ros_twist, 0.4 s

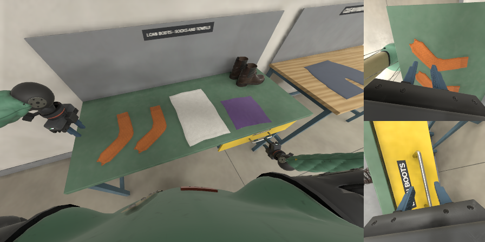R 434 -679 97, 85 -14 -50, -51 -10 -85, 50. L 480 412 443, 0 0 -100, 100 -9 0, 34. Base. Head -8 54. Camera 128 -11 918, 58 -8 -81, -14 -99 0

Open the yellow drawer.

right_twist: {linear: {x: 0.080, y: -0.014, z: -0.054}, angular: {x: 0.00, y: 0.00, z: 0.01}}
right_gripper: {position: 0.050}
left_twist: {linear: {x: -0.001, y: 0.000, z: 0.000}, angular: {x: 0.00, y: 0.00, z: 0.00}}
left_gripper: {position: 0.034}
cmd_vel: {linear: {x: 0.000, y: 0.000}, angular: {z: 0.000}}
head: {pan: 0.00, tilt: 0.00}
